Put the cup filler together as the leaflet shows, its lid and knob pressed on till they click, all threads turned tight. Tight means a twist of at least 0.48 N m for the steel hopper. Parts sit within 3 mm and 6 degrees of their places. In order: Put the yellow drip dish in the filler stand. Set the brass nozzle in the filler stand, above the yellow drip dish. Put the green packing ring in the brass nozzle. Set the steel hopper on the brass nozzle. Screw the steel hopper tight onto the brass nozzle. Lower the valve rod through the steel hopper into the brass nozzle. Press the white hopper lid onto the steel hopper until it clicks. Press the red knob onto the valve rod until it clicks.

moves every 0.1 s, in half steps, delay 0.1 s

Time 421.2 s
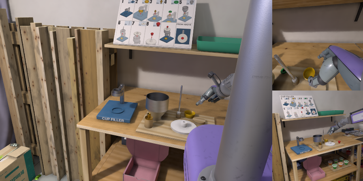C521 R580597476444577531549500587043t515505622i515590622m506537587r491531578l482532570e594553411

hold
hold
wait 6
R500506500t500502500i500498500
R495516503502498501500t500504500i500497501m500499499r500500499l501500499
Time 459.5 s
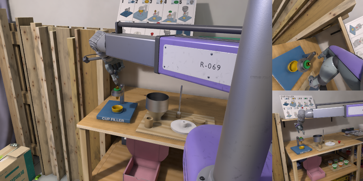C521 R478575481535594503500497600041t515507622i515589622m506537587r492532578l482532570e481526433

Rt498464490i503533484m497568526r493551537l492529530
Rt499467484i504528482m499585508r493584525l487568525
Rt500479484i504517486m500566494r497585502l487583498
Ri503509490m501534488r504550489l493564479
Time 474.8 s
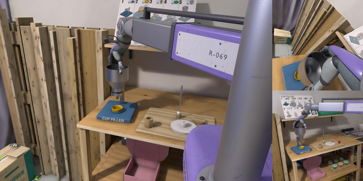C521 R477563483501600499450501587093t515479616i521615612m504617616r487617612l472612590e505513438

R508496500501376502500t500504502i500497502m500495503r500496503l500497503
R508496500501378504500t500508504i500493505m500492505r500493505l500494505
R506496500499414504500t500510506i500490507m500490506r500490506l500491507
R504496499499466504500t500509504i500489506m500489504r500489505l500491507
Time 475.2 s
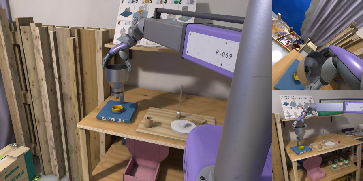C521 R478563483500600501402500520093t515484619i521611615m504611620r487613615l472608594e516513456

R501498498498532501500t500504502i500494503m500495502r500491503l500492505
R501500498498586499500t499498498m500499500l500496503
R501500498500616500500t501504500i499493502m500498500
R499500498500624500500t501511502i499489503m500495501r500496501
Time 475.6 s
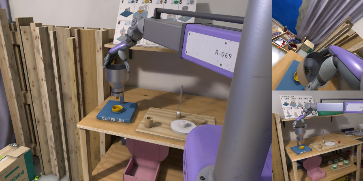C521 R478562483500600500412500548093t515485620i522608617m504608622r487605619l472600599e516513453

R500500500500624500500t500511502i499489503m500494501r500495502
R500500500500626500500t500513502i499485505m500489502r501494502l500499501
R500500500502626499500l500497502
R499500502502624499500t498511501i499483505
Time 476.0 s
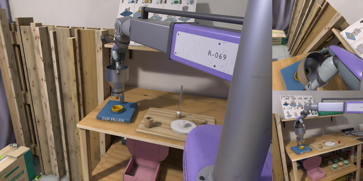C521 R477563484499600499482501598093t517490621i522608617m504608622r487606619l472599600e503513438

R501500502500626498500t497511501i498484505
R502500500500626498500t499510501i498487504m500491502r501495501
R502500500500626498500t499504501i499495502m500497501r500498501
R502500499498624500500t500500499i500501500m500501500r500501500l500501500
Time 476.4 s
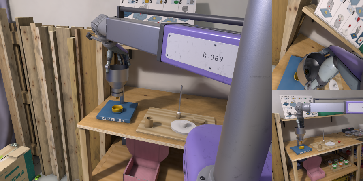C521 R478562485499600500565501576093t517489621i522608617m504607622r487605619l472596601e482513440

R500500498499586498500m500501499l500501499
R499500498499538498500t500499499i500501500r500501500l500502499
Rm500500499l500502499
Rt500497499i499501499m500501499r500501500l500502499
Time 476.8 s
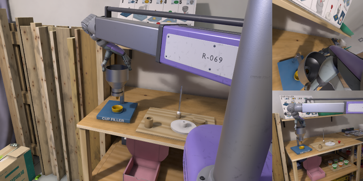C521 R478563486500600500593500537093t517488620i523611616m504610621r487608618l472598600e470513452

Rt498494497i499505495m500505496r500506497l500505497
R501498496500498500500t500491496i498508493m500509494r501510493l501508495
R501498496500462500500t499493497i498505494m500507495r501509493l500511492
R499498496500414500500t499496498i499501498m500503498r501504496
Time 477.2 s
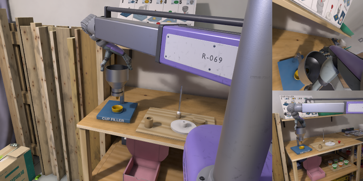C521 R477563485500600500592500540093t516481617i522617611m504616616r487616614l472604597e469513452

R500496492502384501500i500498501m500499500r500500499l500506495
R502496492502374501500i500498502r500499501
R502496492501376502500
R503496495501376502500
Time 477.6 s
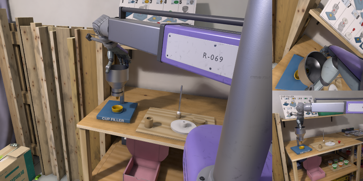C521 R477563484500600499535501594093t515478616i521616611m504617615r487617612l472612591e484514439

R504496493501376502500
R505496495503376503500
R507496496503376503500
R509496498501376502500t500501500r500499501l500499501
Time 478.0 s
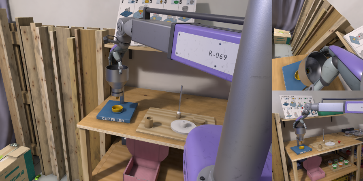C521 R477563483501600499449501586093t515478616i521615612m504617615r487617612l472612591e505514438

R508498500499378502500t500505502i500496503m500497503r500496503l500496503
R508498500499378504500t500508504i500492505m500493505r500492505l500493506
R506496500499416504500t500510505i500490506m500490506r500490506l500491507
Rt500509505i500489506m500489505r500489505l500491506
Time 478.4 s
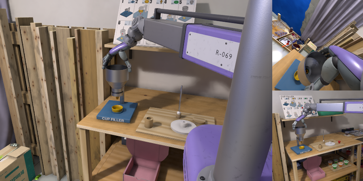C521 R478563483500600501401500515093t515485619i521609616m504611620r488610617l472605596e517514459

R501496498499532502500t500505502i500499500m500490503r500494503
R499498498500586500500t499499499i500497501m500502499r500498501l500499501
R501500498500616500500t501506500i499494501m499501499r500499500
R498500499500624500500t502512502i499489503m499498500r500498501
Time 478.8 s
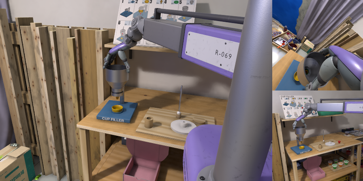C521 R478563483500600500412500548093t514486620i522609617m505608621r487606619l472601599e516514453

R498498501500626500500t501512502i499490502
R498498501502626501500t500513503i499487505m500491503l500498501
R499500502502624501500t499513502i499486505r501494502l500497502
R499500502502626499500
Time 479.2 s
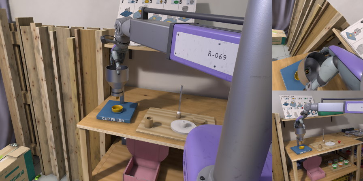C521 R477563484499600499481501598093t515489621i522609617m504608621r487607619l472600599e503514437

R501500502501628498500
R502500500500626498500t498511501i499488504m500493501r500496501
R502500500500626500500t499505501i499495502m500497501r500499500
R502500500500622500500t499500500i500501500m500501500r500501500l500501500
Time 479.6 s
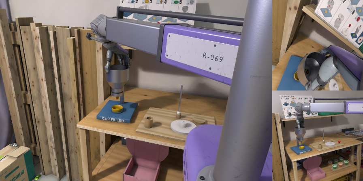C521 R477563485499600500565501576093t516490621i522609617m504608622r487606619l472598600e481514440

R500500498499586498500t500499500
R501500498499538498500t500498499i500499500m500500499r500501500l500502499
Ri500499500m500500499r500501499
Rt500497498i499501499m500501498r500502499l500503498
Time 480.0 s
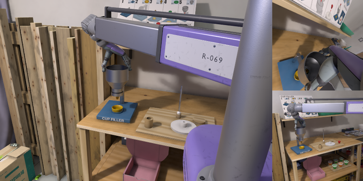C521 R478563485500600500593500536093t516488621i523612616m504610621r487609618l472600599e470514452

Rt499494497i499504496m500506496r500506496l501504497
R499498496500498500500t498492497i498505494m500508494r501509494l500509494
R499496496500460500500t497494497r500507495l500508494
R499496496500414500500t498496498i499501498m500502498
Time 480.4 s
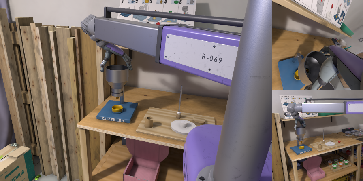C521 R477563485500600500592500539093t514481618i522616611m504617616r488617614l472606595e469514452

R502496492502384501500i500499502r500503497l500504496
R502496492502376501500t502499499m500499501r500499500
R502498492501376502500
R503498495501376502500i500499500
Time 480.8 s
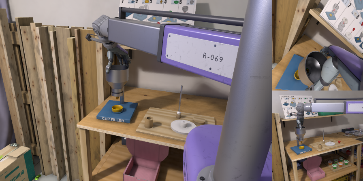C521 R477563484500600499535501594093t514479616i521616612m504617615r487619612l472612591e483514438

R505496495501376502500
R507496496503374503500
R507496496503376503500
R507496498501376502500t500501501m500499501r500496502l500499501
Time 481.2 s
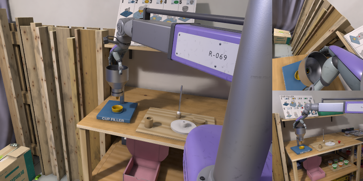C521 R477564483501600499450501586093t515478616i521615612m504617616r487618613l472612591e505514438

R506496500499376502500t500504502i500496503m500495503r500493504l500496503
R508496500499380502500t500508504i500493505m500492505r500490506l500493505
R506496500501416504500t500510505i500490506m500490506r500489505l500491507
R504496499499466504500t500509504i500490505m500489504r500491503l500491506
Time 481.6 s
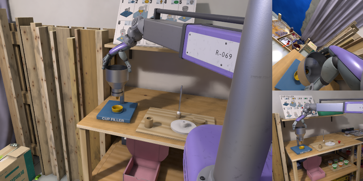C521 R478563483500600501401500515093t515484619i521609616m504610620r487608618l472605596e517514459

R502498499498532501500t500503502m500498500r500497501l500496503
R500498500498586499500t499502500i500497501
R499498498500616500500t501510501i499494501m499499499
R499498498500626500500t502514502i499492502m500496501r500497501
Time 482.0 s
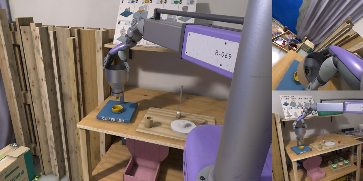C521 R477563483500600499418501558093t514486620i522608617m504608620r487606619l472601599e514514448

R500498500502626501500t502512502m500495501r500498501
R498498501502626501500t500512502i499487505m500490503r501496501l500497502
R498498501502624501500i499486505m500489503
R499498502502624499500t498510501r501495502
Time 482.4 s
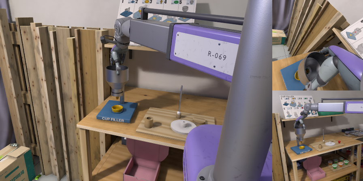C521 R477563484499600499482501598093t516490621i522609617m504609621r487607618l472600599e503514437

R501500502500626498500r500497501
R502500500500626498500t498509501i498488504m500492502
R502500500500626498500t499504501i499495502m500497501r500499500
R502500500500622498500t500499500i500501500m500500499r500500499
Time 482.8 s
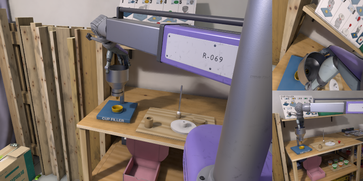C521 R477563485499600500573501569093t516489621i522609617m504609621r487607618l472598600e477514444

R500500498500586498500m500500499r500501500l500501500
R501498496499540498500t500499499m500500499r500501500l500501499
R501498496498510499500t500498499i499499500m500500499r500501500l500502499
Rt500497498i499501499m500502499r500502498l500502499
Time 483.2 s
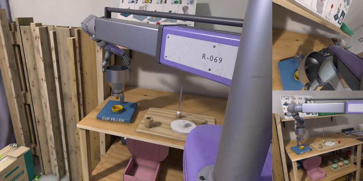C521 R478563485500600500593500536093t516488621i523611616m504611620r487609618l472599600e470514452

Rt499494496i499505495m500506496r500505496l500505497
R499498496500498500500t500492496i498507493m500507495r500507495l500510493
R501496496500466500500t498494497i498504494m500504497
R501496496500418500500t499496499i499500499
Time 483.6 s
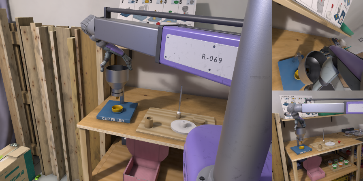C521 R477564485500600500592500539093t516481617i521617611m504617615r487615613l472606595e469514452

R502496494502386501500i500498502m500499501l500504496
R502496492502374501500t500499500
R502496492502374501500l500502498
R502498492501376502500i500499501
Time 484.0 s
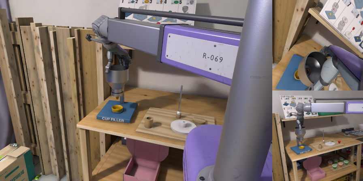C521 R477564484500600499537501593093t515478616i521616611m504617616r487617612l472612591e483514439

R504498493501376502500
R507496496501376502500
R509494498503376503500
R509496498501376504500t500501500i500498501r500501500l500501499
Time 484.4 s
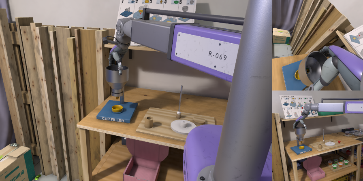C521 R477564483501600499451502587093t515478616i521615612m504616616r487617612l472612590e504514438

R507496498501376504500t500505502i500495503m500496503r500497502l500498502
R506496500499378504500t500508504i500492505m500492505r500493504l500494505
R506496502499412502500t500510505i500490506m500490506r500490506l500491507
Rt500509504i500489505m500489504r500489506l500490507
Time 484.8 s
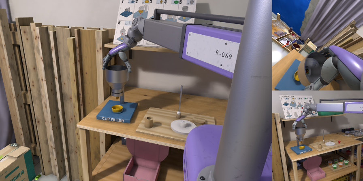C521 R478564483500600501401500516093t515485619i521609617m504610621r487611616l472607594e516514459

R502498499499526502500t500504502i500500499m500495502r500490504l500491506
R501498498499582502500t499495497i500498501m500501500r500496502l500496503
R499498498500614500500t501502499i499493502m500499500r500497500l500498501
R499498498500622500500t501509501i499489504m500496501r500497501
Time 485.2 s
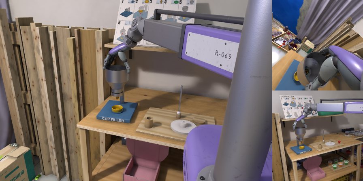C521 R478564483500600500412500547093t515484619i522609617m504608622r487605619l472600600e516514453

R498498499500626500500t501515503i499487504m500494501
R500498500502624501500m500494501r500495501
R500500500502624501500t499509501i499486504m500493501r501494502
R499500502502626499500t498508501
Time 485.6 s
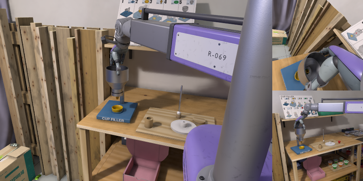C521 R477564484499600499479501598093t517490621i522608617m504608622r487605619l472599600e503514438

R502500500500626498500t497507501m500492502r501494502
R502500500500628498500t496507501i499487504m500493501r501495502l500499501
R502500499500626498500t498503501i499495502m500497501r500498501l500500501
R502500499500624498500t500501500i500501500m500501500r500501500
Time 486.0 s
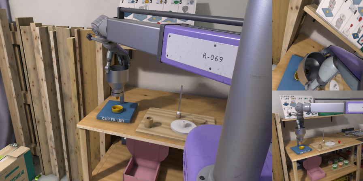C521 R477564485498600499563501578093t517489621i523608617m505607622r488605619l471599600e482514440

R501500496500590498500t500500499m500501499l500501499
R499498496500542498500t500499499i499500500m500501499r500501500l500503498
R499498496i499499500
Rt500498499i499500499m500501499r500501500l500503498
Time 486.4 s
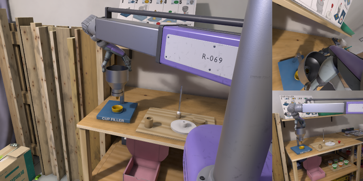C521 R478564485499600501593501537093t517488620i523611616m505610620r487609618l471601599e470514452

Rt499495497i499504496m499505496r500505497l500505497
Rt498492496i498508493m499508494r500509493l500508494
R499498496500470500500t497493497i498505493m499506496r500509493l500508494
R499498496500422500500t497495498i499501498m500502499r500507495
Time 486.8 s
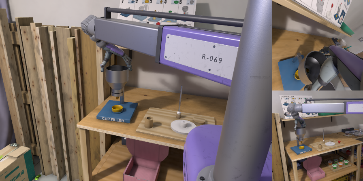C521 R477564485499600500592500538093t516482617i522617611m504616616r487615614l471607595e469514452

R502496492500388500500t500498499i500498502r500501499l500503497
R502496492502376501500r500498501
R502496492502374501500i500498502
R502498492502374501500
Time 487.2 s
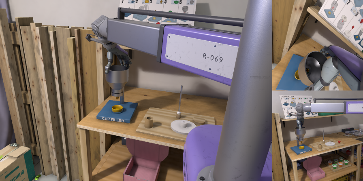C521 R477564484500600499539501592093t515479616i521616612m504617616r487618612l471612591e483514439

R503496495502376501500
R505496495501376502500
R507496498501374502500
R509496498501376504500i500499500
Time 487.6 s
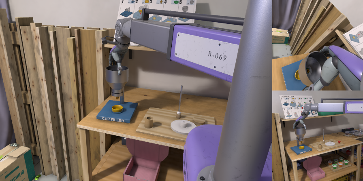C521 R477564483501600499454502589093t515479616i521615612m504617616r487617612l471612591e503514438

R508496500501374504500t500503502i500496503m500496503r500496502l500497503
R508496500501374504500t500507504i500492505m500493505r500493505l500493505
R506496500501406504500t500510505i500490506m500490506r500490506l500491507
R504496501499454502500t500510504i500489505m500489504r500489505l500491506
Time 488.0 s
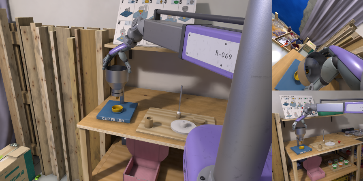C521 R478564483501600501403500522093t515483618i521610616m504612620r487613615l471607594e516515454

R501496498498520501500t500503502i500499500m500494502l500496503
R501498498498578499500t499496497i500497501m500499500l500496502
R499498498500612500500t500504500i499494502m499499500r500497500
R499498498500622500500t501511502i499490504m499495501r500497501
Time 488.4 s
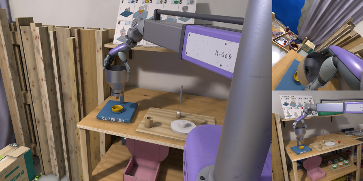C521 R477564483500600500416501554093t515484619i521608617m504608621r487605619l471599599e514515449

R500498500500626500500t500515503i499489503m500493501r500495501
R500498500502626501500i500488504
R500500500502626499500t498509501i500486504m500492502r501493502
R500500500502624499500t497508501m500491502
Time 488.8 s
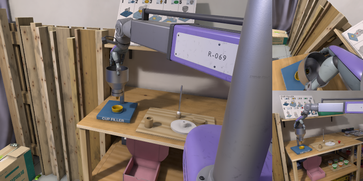C521 R477564484499600499477501597093t517490621i522609617m505609621r487605618l471599600e504514438

R500498502502626499500r501492502
R502500500500624498500t496507501i499487504l501499501
R502500499500628498500t496504501i499494502m500496501r500497501l501500500
R502500499500626498500t500501500i500501500m500501500r500501500l500500499
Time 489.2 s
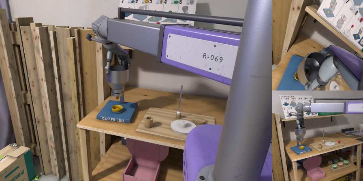C521 R477564485499600499561501579093t517489621i522608617m505608621r488604618l472599600e483514440

R501498496500596498500t500500499i500501499m500501499l499502499
R499498496500546498500i500501499m499501499r500501500
Rt500499499m499500499l500502499
Rt500498499i499501499m500501499r500501501l500502499
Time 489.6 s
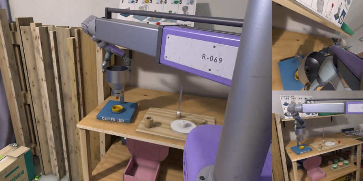C521 R478564485499600501593501537093t517488620i523611615m505611620r488608618l471601599e470514452

Rt500494497i499504497m500504497r500504499l500505496
Rt498492497i499506496m500507495r500509495l500508495
R499498496500470500500t497493497i499504496m499506495r500509494l500508494
R501498496500422500500t498496498i500501499m499502498r500507494l500506495
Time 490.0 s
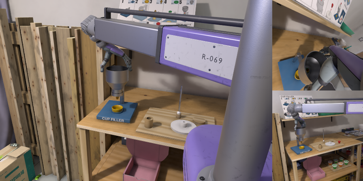C521 R477564485499600500590500543093t515480617i522616611m505618615r488617614l471608594e470515450

R502498492500388500500t500498499r500504496
R502496492500376500500i500499501m500498501r500499500l500502498
R502496492502374501500m500499501r500497501
R502496492504376501500
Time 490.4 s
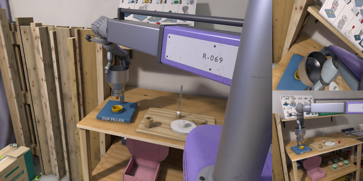C521 R477564484500600499539501592093t515478616i522616612m504617615r488619611l471612591e482515439

R504496493503378503500
R505496495501378502500
R509496498501378502500
R509496498501376502500i500499500r500502499
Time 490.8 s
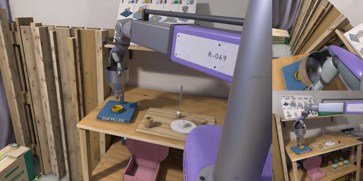C521 R477564483501600499454501589093t515478616i521615612m504617616r488617612l471612591e504515437

R508496500501376502500t500504502i500496503m500496503r500498502l500497503
R506496500501376502500t500507504i500492505m500493505r500495504l501493505
R506496500499408504500t500510505i500490506m500490506r500491506l501491507
R504496501499454504500t500509504i500489505m500489504r500489506l500491506
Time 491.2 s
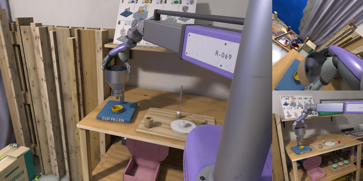C521 R478564483501600501403501524093t515482619i521610616m504612619r488614615l472607594e516515454

R502496499498514501500i500495502m500494502r500489504l500496503
R501498498498568499500t499496497i500499500m500501500r500494502l500496502
R501498498500598500500t501501498i499496501m500499500r500497501
R499498498500608500500t501508501i499491503m500496501
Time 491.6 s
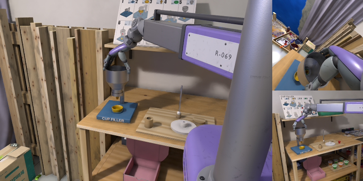C521 R478564483500600500409500542093t515485619i522608617m504608622r488605619l472600599e516515454

R500498500502612501500t500514503i499489503m500494501r500496501
R500498500502610501500m500494501
R500498500502608501500t499511502i499487504m500492502r500495502l500499501
R500498500502610501500m500490502r501494502
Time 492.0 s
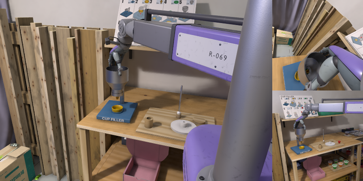C521 R477564484500600499464501593093t516490621i522607617m504608621r487606618l472599599e506515439

R502500501502612499500t498509501i498486505r501493502
R502500501502612499500r501497501
R502500499502586499500t502509500r500498501
R505500495502544499500t509509501i494487504
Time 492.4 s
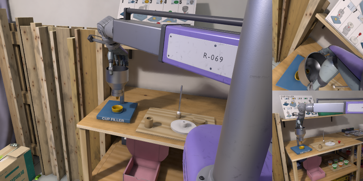C521 R476564485499600500541500591093t506490621i527607618m506609621r488608618l472598600e485515438

Rt516509501i492487504m497489502r500495502
Rt519509501r500493502
R506500493
Rt511507502i493491503m498492502r500496502
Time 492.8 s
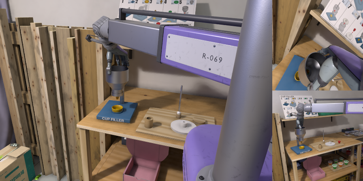C521 R476564485500600501544499590093t517490621i527607618m506609622r488607618l472598600e484515438

Rt491500500i498498501m500498501r501500500
R506498491t488498499i501501499m501501499r501502499
Rt488498498i501502499m501501499l500501500
Rt492498498m500501499r500501499
